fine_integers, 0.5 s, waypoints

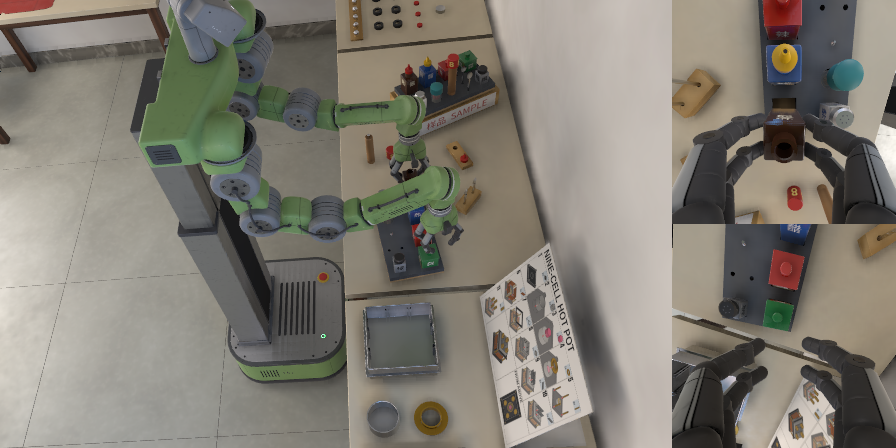R 552 -198 170, 0 0 -100, 93 37 0, 40, tips 19 -28 146, 18 28 147, -18 28 146, -18 -28 146. L 497 67 120, 0 -14 -99, -100 -9 1, 38, tips 19 27 146, 18 -27 146, -18 -27 146, -18 27 146. Base. Camera 424 -1126 1612, -9 57 -82, 99 -1 -11
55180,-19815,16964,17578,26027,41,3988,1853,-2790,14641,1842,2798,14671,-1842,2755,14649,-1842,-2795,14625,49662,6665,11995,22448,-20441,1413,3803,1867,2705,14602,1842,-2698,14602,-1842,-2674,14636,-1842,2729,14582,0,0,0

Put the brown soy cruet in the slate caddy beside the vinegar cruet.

55183,-19830,16955,17568,26026,39,4005,1828,-2759,14638,1842,2808,14665,-1842,2788,14655,-1842,-2814,14623,49530,5270,11000,22969,-19897,1573,2355,1863,933,13986,1842,-215,13687,-1842,-74,13673,-1842,161,13635,7,0,-2
